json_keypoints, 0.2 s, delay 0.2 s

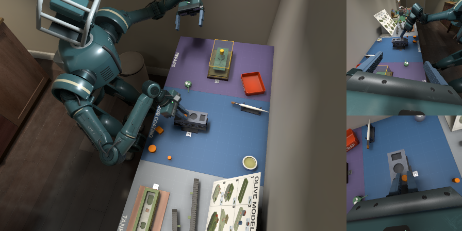R 520 -161 915, 62 1 -79, 0 -100 -1, 15. L 449 246 1048, 11 -93 -34, -95 0 -32, 110. Base. Camera 690 -667 1849, -20 46 -87, 96 25 -9
{"right": {"points": [446.6, -161.9, 1009.8, 520.4, -142.9, 915.4, 520.4, -178.4, 915.0]}, "left": {"points": [435.8, 358.4, 1088.7, 387.9, 246.6, 1026.9, 510.9, 246.2, 1068.6]}, "base": [0.0, 0.0, 0.000]}

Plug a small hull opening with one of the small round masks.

{"right": {"points": [445.7, -161.6, 1002.2, 523.9, -144.1, 911.3, 523.9, -177.1, 910.9]}, "left": {"points": [436.2, 358.4, 1088.4, 388.2, 246.6, 1026.6, 511.3, 246.2, 1068.4]}, "base": [0.1, 0.0, 0.000]}
